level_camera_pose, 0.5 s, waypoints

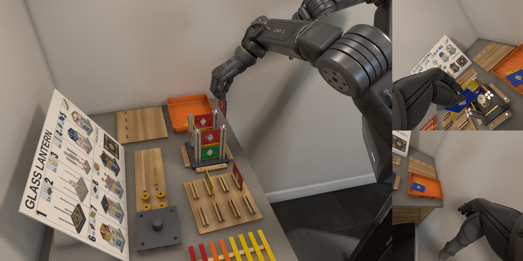R 283 445 961, 0 100 0, -84 0 53, 81, tips 13 -10 103, 18 89 104, 3 90 105, -11 90 102, -24 88 86. L 71 456 721, -3 100 -2, 98 3 19, 0, tips 13 -34 105, 18 -45 105, 3 -45 104, -10 -46 101, -24 -42 92. Base. Camera 695, -1 64 77, 100 1 0
R571611490500600500416500553081t500500500i500500500m500500500r500500500l500500500 L518614430497600498598503519000t500500500i500500500m500500500r500500500l500500500 B500500500

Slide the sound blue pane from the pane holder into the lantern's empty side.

R571611490500600499415500553081 L516619433496600499598504519000t501488495i499508497m500503498r500501500
